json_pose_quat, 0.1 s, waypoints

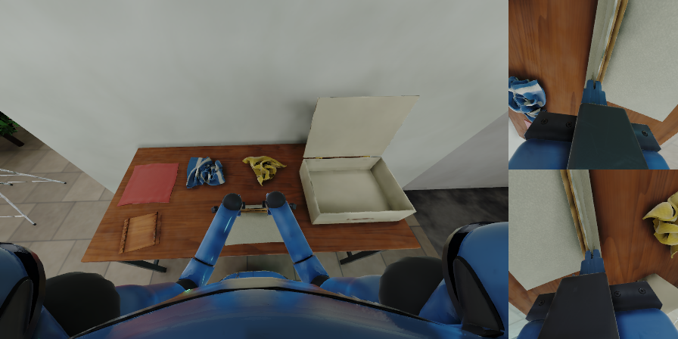R 467 -100 61, 32 0 -95, 95 0 32, 2. L 467 70 61, 33 1 -95, -95 0 -33, 2. Base. Camera 104 -3 874, 60 -2 -80, -4 -100 0
{"right": {"position": [0.467, -0.100, 0.061], "rotation": [0.116, 0.698, 0.697, 0.115], "gripper": 0.002}, "left": {"position": [0.467, 0.070, 0.061], "rotation": [0.119, -0.698, 0.697, -0.115], "gripper": 0.002}, "base": [0.000, 0.000, 0.000]}

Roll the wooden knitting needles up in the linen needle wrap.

{"right": {"position": [0.448, -0.099, 0.050], "rotation": [0.191, 0.682, 0.680, 0.190], "gripper": 0.004}, "left": {"position": [0.448, 0.070, 0.050], "rotation": [0.192, -0.682, 0.680, -0.189], "gripper": 0.004}}
